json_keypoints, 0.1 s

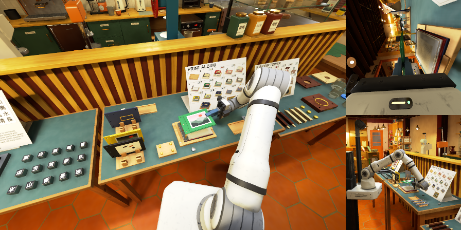R 515 47 99, -54 83 -9, 4 -9 -100, 6. Base. Head 9 49. Camera 1 162 667, 65 10 -75, 16 -99 0
{"arm": {"points": [580.1, -53.2, 109.9, 514.3, 48.0, 111.7, 515.3, 45.6, 85.5]}, "base": [0.0, 0.0, 0.000], "head": [0.156, 0.855]}

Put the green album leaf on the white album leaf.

{"arm": {"points": [580.2, -53.2, 94.8, 514.6, 47.7, 93.2, 515.4, 45.9, 73.3]}}
